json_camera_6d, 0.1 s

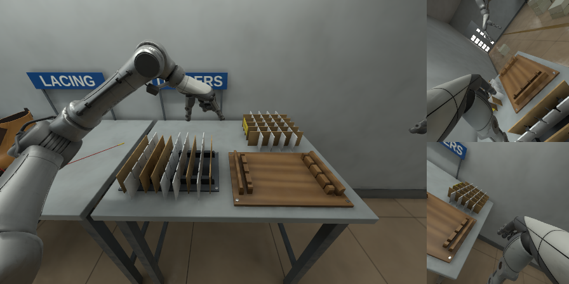R 512 -1 343, 0 84 55, 15 -54 83, 104, tips 9 -10 133, 25 112 135, 7 113 135, -11 113 131. L -29 -83 539, 11 65 75, -99 7 9, 73, tips 9 10 133, 17 -111 135, 6 -47 80, -11 -43 71. Base. Head 9 33. Camera 440, 0 -83 -55
{"right": {"position": [0.512, -0.001, 0.343], "rotation": [-0.988, -0.084, 0.127, 0.152, -0.543, 0.826], "gripper": 0.104, "thumb": [0.009, -0.010, 0.133], "index": [0.025, 0.112, 0.135], "middle": [0.007, 0.113, 0.135], "ring": [-0.011, 0.113, 0.131]}, "left": {"position": [-0.029, -0.083, 0.539], "rotation": [-0.007, 0.754, -0.657, -0.994, 0.069, 0.089], "gripper": 0.073, "thumb": [0.009, 0.010, 0.133], "index": [0.017, -0.111, 0.135], "middle": [0.006, -0.047, 0.080], "ring": [-0.011, -0.043, 0.071]}, "base": [0.000, 0.000, 0.000], "head": [0.153, 0.580]}

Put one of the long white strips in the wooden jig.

{"right": {"position": [0.512, 0.000, 0.343], "rotation": [-0.988, -0.084, 0.127, 0.152, -0.543, 0.826], "gripper": 0.104, "thumb": [0.009, -0.010, 0.133], "index": [0.025, 0.112, 0.135], "middle": [0.007, 0.113, 0.135], "ring": [-0.011, 0.113, 0.131]}, "left": {"position": [-0.038, -0.059, 0.522], "rotation": [-0.014, 0.634, -0.773, -0.997, 0.051, 0.060], "gripper": 0.073, "thumb": [0.009, 0.010, 0.133], "index": [0.017, -0.113, 0.135], "middle": [0.006, -0.047, 0.080], "ring": [-0.011, -0.043, 0.071]}, "base": [0.000, 0.000, 0.000], "head": [0.153, 0.580]}
